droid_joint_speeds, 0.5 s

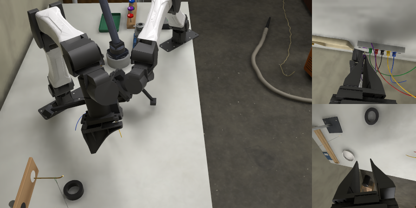R joints -7 15 72 71 93 -63, 455 -396 1000, 37 -9 -93, -76 55 -36, 34. L joints 59 43 72 48 36 -71, 220 -182 846, -60 -57 -57, 67 -74 2, 6. Camera 974 -610 1701, -54 45 -72, 66 76 -2

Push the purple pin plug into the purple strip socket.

[0.00, 0.00, 0.00, 0.00, 0.00, 0.00, 0.55, 0.00, 0.01, 0.01, 0.01, 0.03, 0.01, 1.00]
